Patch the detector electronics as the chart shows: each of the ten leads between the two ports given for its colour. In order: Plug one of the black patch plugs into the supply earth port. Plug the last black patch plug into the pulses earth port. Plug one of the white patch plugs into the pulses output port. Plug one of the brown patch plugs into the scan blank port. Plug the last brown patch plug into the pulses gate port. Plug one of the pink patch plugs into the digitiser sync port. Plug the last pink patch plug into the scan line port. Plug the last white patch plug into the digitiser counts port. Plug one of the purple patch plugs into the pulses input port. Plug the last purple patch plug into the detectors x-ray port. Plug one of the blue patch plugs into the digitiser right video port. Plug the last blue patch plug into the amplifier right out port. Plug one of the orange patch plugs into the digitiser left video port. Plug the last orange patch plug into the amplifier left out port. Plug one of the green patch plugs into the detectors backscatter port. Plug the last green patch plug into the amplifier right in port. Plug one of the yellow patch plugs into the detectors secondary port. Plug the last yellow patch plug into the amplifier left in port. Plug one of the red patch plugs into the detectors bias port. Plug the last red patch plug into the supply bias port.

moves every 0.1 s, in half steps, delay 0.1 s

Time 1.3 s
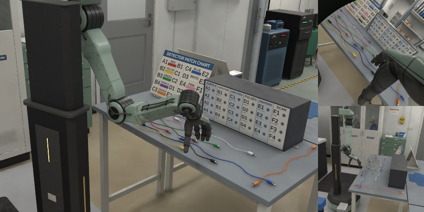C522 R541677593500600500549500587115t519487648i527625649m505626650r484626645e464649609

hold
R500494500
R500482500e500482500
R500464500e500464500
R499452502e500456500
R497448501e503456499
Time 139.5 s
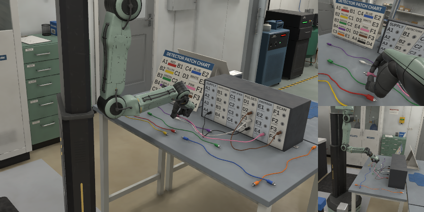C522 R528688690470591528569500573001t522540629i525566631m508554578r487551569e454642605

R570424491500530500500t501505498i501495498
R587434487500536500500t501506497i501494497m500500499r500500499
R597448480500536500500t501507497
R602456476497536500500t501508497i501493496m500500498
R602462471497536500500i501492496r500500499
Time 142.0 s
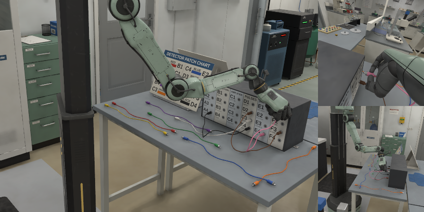C522 R642664635529593524564500423001t522540629i525566631m508554576r487551567e520626624

Rt502505498i500495498
Rt502504498i500496498
Rt501504498m500500501r500500501
hold
Rm500500502
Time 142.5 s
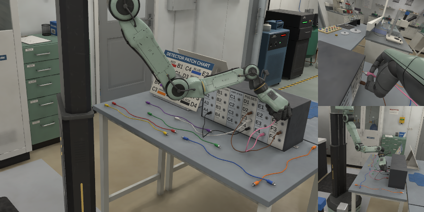C522 R642664635529593524564500423001t523540629i525566631m508554576r487551568e520626624

hold
R501500501500502500500t500506498i501494497r500500501
R504500504500504500500t501508497i502493496
R507500507500504503500m500500499r500500499
R505500506t501509497i501492496
R505498503t501508497m500500498
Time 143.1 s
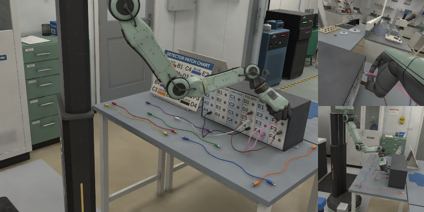C522 R643664636529593523562500422001t523540629i526566631m508554578r487551569e522625625

R505500503
R504500504
R504500504
R504500504
R505500506t501509496i502491495
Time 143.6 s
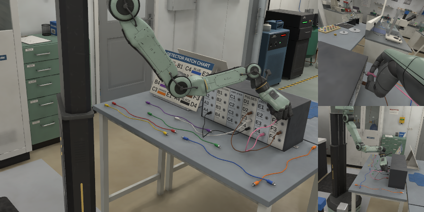C522 R644664637529593523562500421000t522541629i525566631m508554576r487551568e523624625

R505500506t502511495i502489494
R505500506t502512495i502488493
R507502507t503514494i503486492
R508500509t503515493i503485491
R508500509t503517492i503483490
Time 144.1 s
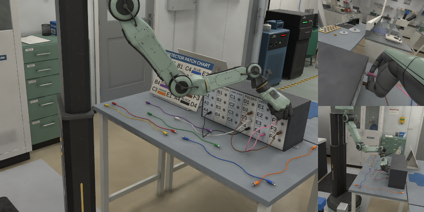C522 R645664638529593523562500421000t522541629i525566631m508554576r487551568e524623626

R509500510
R512500513i502483489
R512498516t504516492i502483489
R512498516
R515500516
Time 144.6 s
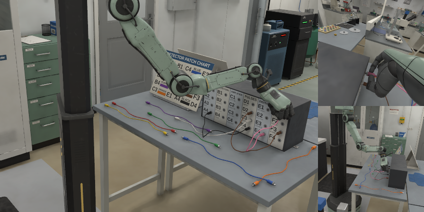C522 R646664638529593523562501421000t520542629i526567632m508554576r487551568e525622626

R515500516
hold
hold
hold
R505500506t503508496i502491495
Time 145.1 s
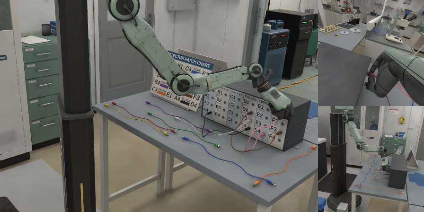C522 R647664639529593523562501421000t520541629i524567632m508554576r487551568e526622627

R499498501t500499500i500499500
R487484501500494500500i500501500
R471472507500484500500
R442478525500472500500t500498500i500500499
R415494546500460500500
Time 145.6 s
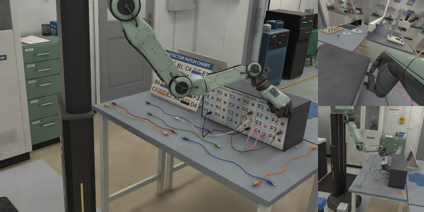C522 R644661640528593525566500425002t520541629i524570633m508554576r487551568e522624625

R406508557500456500500t501495500i499507499m500499506r500498505
R406520560503458500500t501492501i499509499m500499507r500497508
R409526560503460500500t501492500i499510499m500500507r500497508
R408528563501462501500t501496500m500500507r500499507
R408528563501464501500t501500500i500502500m500500507
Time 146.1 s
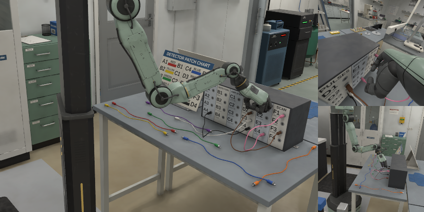C522 R619663655517593534589500455013t521533629i523577631m508553582r487548575e501636622

R406528562503464500500t501502500
R406530562503464500500r500500501
R407532564503464500500r500500501
R410532564501464501500
R410532564501464501500
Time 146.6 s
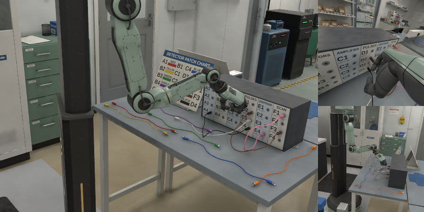C522 R593671672505592538599499487013t522533629i523579631m508553589r487548579e482641618

R410534564504464502500
R410534564504464502500
R410534564501464501500
R410536564501462501500
R410538564504462502500
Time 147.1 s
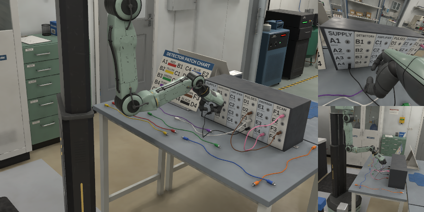C522 R567680690492592538598500520013t522534629i523579631m508553589r487548580e470643615

R413536564504462502500
R414538563501460501500
R420540558501460501500
R438538547503468503500
R458532534503476503500
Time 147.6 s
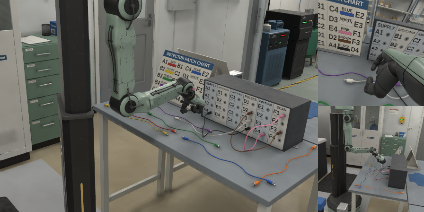C522 R543690706478592533584500554013t522534629i523579631m508553589r487548580e466643613

R479518519503486500500
R494506505
hold
hold
R491508508
